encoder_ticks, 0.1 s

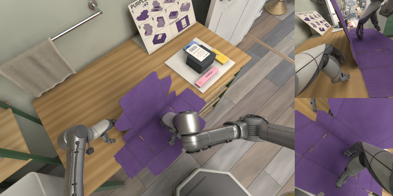R joints 28 13 -48 117 11 -109 59, 505 -22 833, -24 -1 -97, 97 4 -24, 96, tips 10 -5 134, 24 106 137, 7 110 135, -11 113 132. L joints 50 43 -46 73 105 -71 -40, 657 194 828, -32 -17 -93, -34 94 -6, 44, tips 14 -21 134, 25 -81 135, 6 -81 135, -11 -82 131. Torso joints 734. Base. Camera 365 145 1627, 40 -21 -89, -62 -78 -9
2363,2194,1496,3374,2178,807,2715,96,10,-5,134,24,106,137,7,110,135,-11,113,132,2616,2534,1524,2875,3244,1240,1589,44,14,-21,134,25,-81,135,6,-81,135,-11,-82,131,734,0,0,2048

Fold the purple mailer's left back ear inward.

2356,2197,1491,3362,2172,825,2715,104,9,-10,133,25,112,134,7,113,135,-11,113,132,2603,2550,1526,2911,3238,1253,1600,45,13,-20,134,24,-81,136,6,-81,135,-11,-82,131,734,0,0,2048
